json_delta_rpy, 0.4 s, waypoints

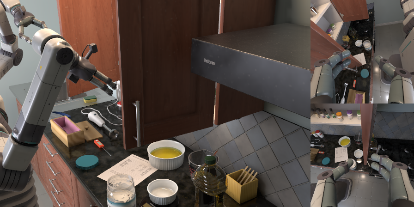R 328 -560 670, 71 13 -69, 17 -99 -1, 42, tips 0 -30 146, 12 29 146, -12 29 146. L 305 90 722, 27 -73 -63, -95 -9 -31, 58, tips 0 40 146, 12 -36 147, -12 -36 147. Camera -96 -1521 1040, 50 78 -38, 84 -54 -1

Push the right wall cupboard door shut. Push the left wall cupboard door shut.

{"right": {"position": {"x": 48.2, "y": -92.0, "z": -3.9}, "rotation": {"roll": 0.0, "pitch": -1.1, "yaw": 6.0}, "grip": 0.24, "thumb": {"thumb_x": 0.0, "thumb_y": 8.4, "thumb_z": -1.5}, "index": {"index_x": 0.0, "index_y": -6.3, "index_z": -1.0}, "middle": {"middle_x": 0.0, "middle_y": -6.1, "middle_z": -1.0}}, "left": {"position": {"x": 42.6, "y": 29.5, "z": -41.2}, "rotation": {"roll": -1.5, "pitch": 3.2, "yaw": 10.4}, "grip": 0.35, "thumb": {"thumb_x": 0.0, "thumb_y": -7.9, "thumb_z": 0.0}, "index": {"index_x": 0.0, "index_y": 7.5, "index_z": 0.0}, "middle": {"middle_x": 0.0, "middle_y": 7.5, "middle_z": 0.0}}}
